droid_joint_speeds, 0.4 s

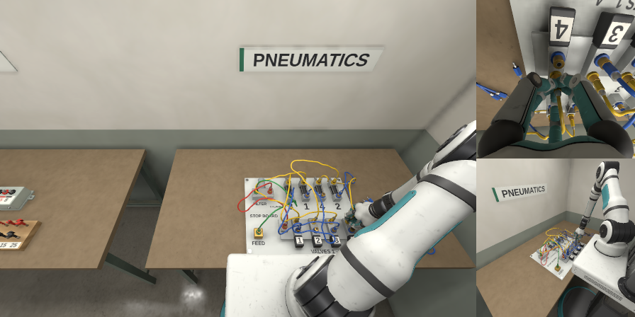R joints 52 43 118 33 21 -124, 370 -323 80, 17 10 -98, 74 64 20, 7, tips 0 -5 141, 8 -1 144, 9 10 144, -10 12 144, -9 -2 144. Torso joints 842. Base. Camera 14 187 934, 64 0 -77, 0 -100 0

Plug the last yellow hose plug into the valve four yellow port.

[0.01, -0.06, 0.02, -0.05, 0.03, 0.04, 0.76, 0.000, 0.000, 0.000, 0.000, 0.000, 0.000, 0.000, 0.000, 0.000, 0.000, 0.000, 0.000, 0.001, 0.000, 0.002, -0.001, 0.000, 0.000, 0.000]
